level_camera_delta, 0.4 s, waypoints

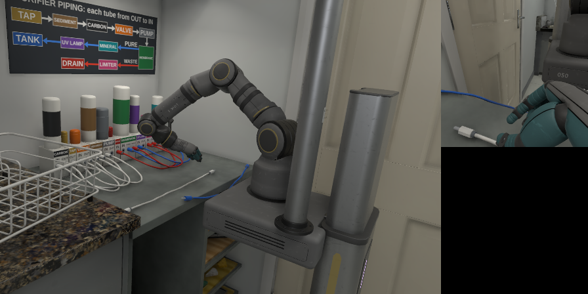R -56 369 1196, 37 71 60, 85 0 -52, 8, tips 12 25 104, 13 54 106, 6 37 62. Base. Camera 447, 2 26 97, 100 -9 0

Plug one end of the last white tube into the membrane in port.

R501500500500500500501t500500500i500500500m500500500 B486457500
